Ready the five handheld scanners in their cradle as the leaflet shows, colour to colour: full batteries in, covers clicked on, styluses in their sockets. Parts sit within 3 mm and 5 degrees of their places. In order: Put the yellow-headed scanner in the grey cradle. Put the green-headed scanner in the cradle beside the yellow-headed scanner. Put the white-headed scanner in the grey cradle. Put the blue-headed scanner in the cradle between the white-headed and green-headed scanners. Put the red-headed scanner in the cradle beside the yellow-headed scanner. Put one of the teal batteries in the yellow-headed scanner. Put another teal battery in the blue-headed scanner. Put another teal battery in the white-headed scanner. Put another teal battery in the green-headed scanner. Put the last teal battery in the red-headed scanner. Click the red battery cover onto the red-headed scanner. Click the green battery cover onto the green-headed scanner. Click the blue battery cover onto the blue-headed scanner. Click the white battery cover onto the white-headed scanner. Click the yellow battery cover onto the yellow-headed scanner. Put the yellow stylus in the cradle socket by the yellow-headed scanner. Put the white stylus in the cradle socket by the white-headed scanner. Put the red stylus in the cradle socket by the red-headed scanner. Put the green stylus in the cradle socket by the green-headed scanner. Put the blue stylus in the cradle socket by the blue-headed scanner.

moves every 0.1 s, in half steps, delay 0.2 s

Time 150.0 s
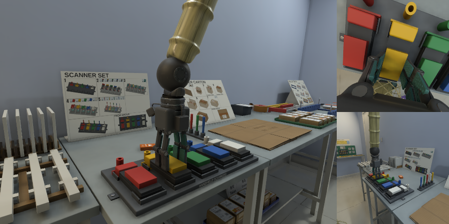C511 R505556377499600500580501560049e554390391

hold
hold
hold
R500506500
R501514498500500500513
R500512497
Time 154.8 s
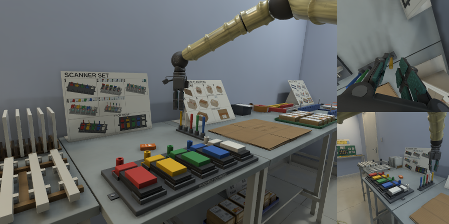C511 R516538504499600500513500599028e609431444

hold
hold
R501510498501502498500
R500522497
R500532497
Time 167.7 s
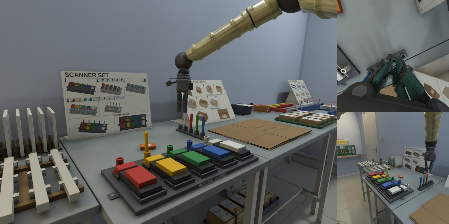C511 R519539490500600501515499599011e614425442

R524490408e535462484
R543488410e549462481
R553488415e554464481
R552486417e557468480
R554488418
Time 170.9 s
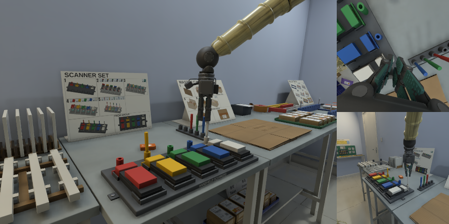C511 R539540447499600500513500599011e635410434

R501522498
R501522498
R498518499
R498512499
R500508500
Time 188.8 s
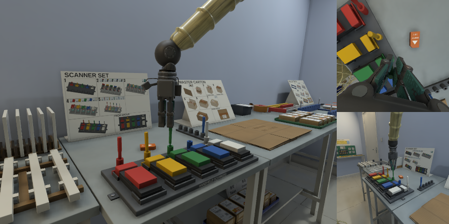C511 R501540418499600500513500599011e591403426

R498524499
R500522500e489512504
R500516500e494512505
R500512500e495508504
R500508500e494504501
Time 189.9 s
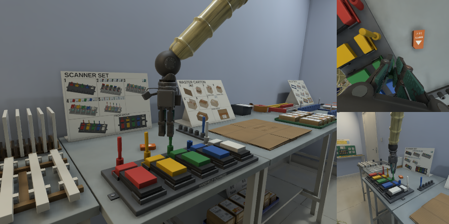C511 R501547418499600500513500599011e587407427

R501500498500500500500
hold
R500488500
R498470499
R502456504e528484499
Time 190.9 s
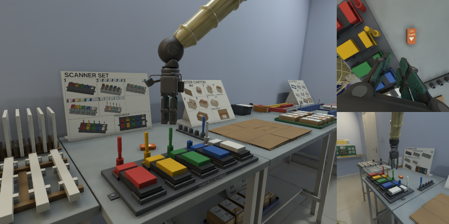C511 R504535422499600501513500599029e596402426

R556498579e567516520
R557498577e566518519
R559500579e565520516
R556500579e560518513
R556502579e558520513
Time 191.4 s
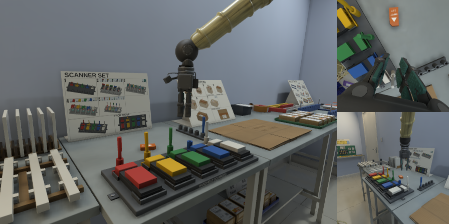C511 R522534446499600500513500599029e620407433

R556500579e556522512
R555502573e550522510
R550504567e543522510
R537510550
R520518530
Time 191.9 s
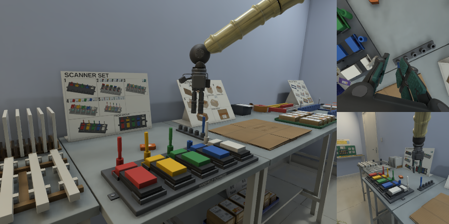C511 R536534466499600500513500599029e632413436

R507516510
R500506503
hold
hold
R500500497
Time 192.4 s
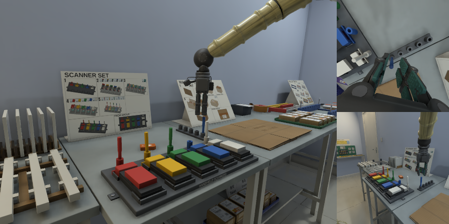C511 R540538472500600500513500599029e636416437

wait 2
R498498499
hold
R497506500
R498516499500502500500
R500528500
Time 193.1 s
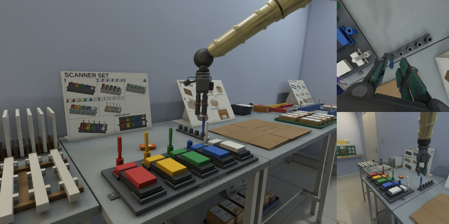C511 R540538472500600501513499599029e636416437

R500538500
R498538499
R500530497e496518509
R500516500e502514507
Re502504501
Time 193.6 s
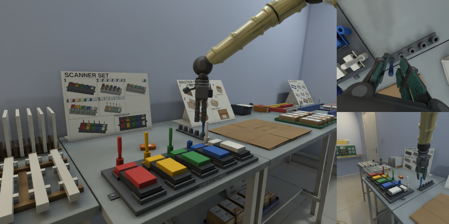C511 R540547472500600500514500599029e632420439

hold
hold
R500500497500500500471
hold
hold
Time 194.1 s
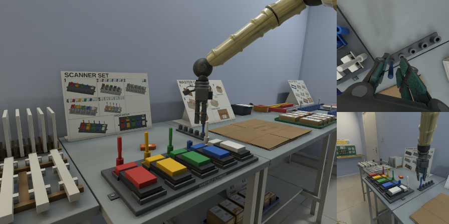C511 R540548472500600500514500599025e632420440

hold
hold
hold
R498488499
R498470499
R498460493
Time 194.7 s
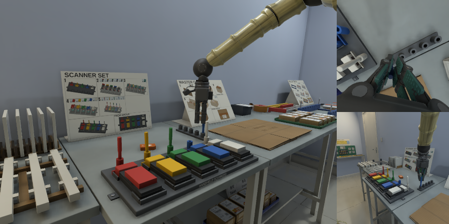C511 R540548472500600500514500599011e632421440

R494462485
R482470467
R470478443e486478489
R462482424
R457484413
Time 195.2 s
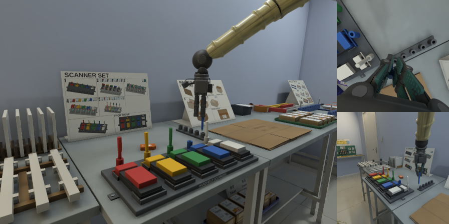C511 R536539464499600501514499599011e632414436

R457486410e459470484
R456488412e461474486
R458490416e458474483
R463494422e458478483
R471500441
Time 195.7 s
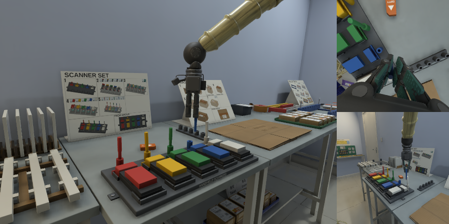C511 R525535443500600501514499599011e623407432

R484510468
R492514487
hold
R498502499
hold
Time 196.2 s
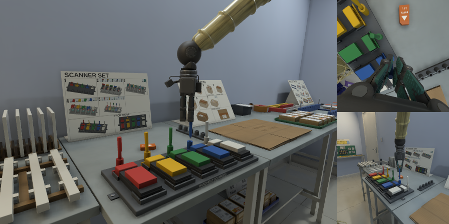C511 R520537432500600500514500599011e613404430

hold
R502500501
hold
hold
hold
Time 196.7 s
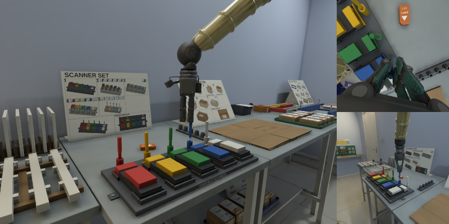C511 R520537432500600500514500599011e613404430

R500502500
R500508500500498500500
R500510500
R500512500
R498514499
R500516497
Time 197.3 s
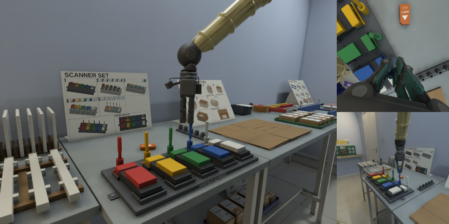C511 R520539432500600500513500599011e613404430

R501520498
R500522500
R500520500e494512508
R500518500
R500514500
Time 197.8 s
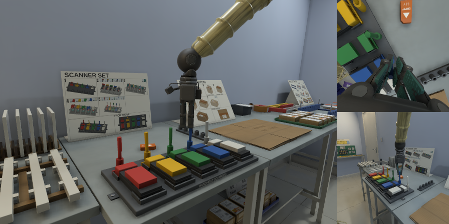C511 R520544432500600500513500599011e610407432

R500508500
hold
R500500500
hold
hold
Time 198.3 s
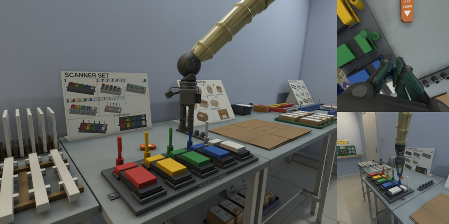C511 R520547432499600500513500599011e609408433

R500500500500500500515
hold
hold
hold
R498490499
R498472499
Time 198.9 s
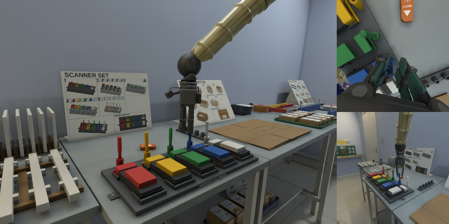C511 R520547432499600500513500599026e609408433

R500448497500500500540
R502426494500500500540e539470484
R507414488500500500540e547466480
R514412478500500500540e551462475
R520416467500500500540e552462471
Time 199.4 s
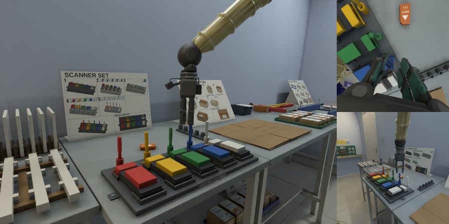C511 R520536432499600500513500599044e614404430

R523422460501500498533e550464470
R523436462e542472474
R519456472498500499500e532480481
R510476483
R503490492
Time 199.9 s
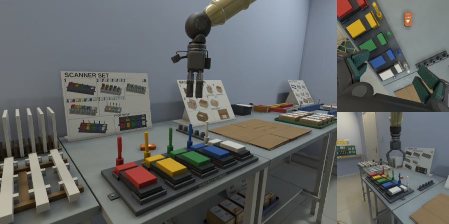C511 R526514423499600501513499599112e628394422

hold
hold
hold
hold
hold
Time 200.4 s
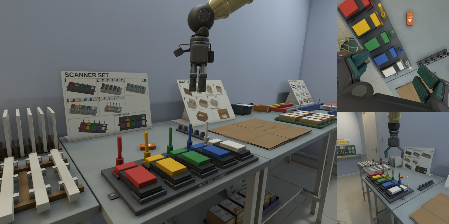C511 R527511421499600500513500599112e631392421

hold
hold
hold
hold
hold
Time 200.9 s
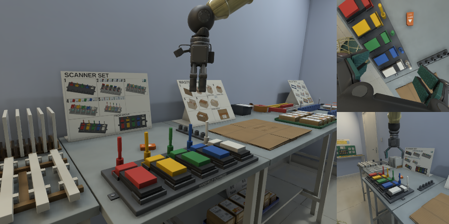C511 R527511421499600500513500599112e631392421

done
